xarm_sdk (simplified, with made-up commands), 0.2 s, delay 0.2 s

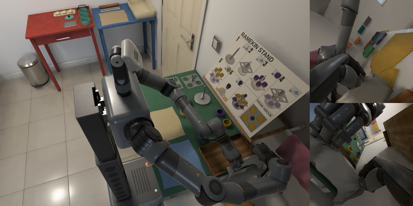R 652 -317 155, 42 16 -90, -5 99 15, 0, tips 17 47 120, 24 58 125, 6 57 124, -13 52 121. L 499 -324 147, 26 -39 -88, -4 91 -41, 0, tips 16 -47 120, 24 -57 125, 6 -57 124, -13 -52 121. Base. Camera 5 -607 1148, 18 62 -77, 95 -30 -1
right.set_servo_cartesian([652.3, -317.1, 155.5, 170.7, 24.7, 179.2])
right.set_gripper_position(0)
right.move_thumb(16.6, 46.7, 120.1)
right.move_index(24.5, 57.7, 124.7)
right.move_middle(5.6, 57.3, 123.8)
right.move_ring(-13.0, 52.5, 121.3)
left.set_servo_cartesian([498.8, -324.4, 146.9, -154.8, 12.8, -171.7])
left.set_gripper_position(0)
left.move_thumb(15.9, -46.5, 120.4)
left.move_index(24.4, -57.0, 124.6)
left.move_middle(5.6, -56.7, 123.6)
left.move_ring(-13.0, -52.3, 120.7)
base.move(0.0, 0.0, 0.0)

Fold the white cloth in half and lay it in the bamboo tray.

right.set_servo_cartesian([652.5, -313.0, 152.8, 170.8, 24.8, 179.2])
right.move_thumb(20.7, 66.2, 110.0)
right.move_index(22.5, 39.4, 116.7)
right.move_middle(5.6, 50.5, 120.5)
right.move_ring(-13.1, 52.4, 121.3)
left.set_servo_cartesian([498.3, -321.1, 144.7, -154.8, 12.8, -171.6])
left.move_thumb(20.9, -67.2, 109.6)
left.move_index(22.4, -39.1, 116.6)
left.move_middle(5.6, -50.2, 120.7)
left.move_ring(-13.2, -52.7, 120.4)
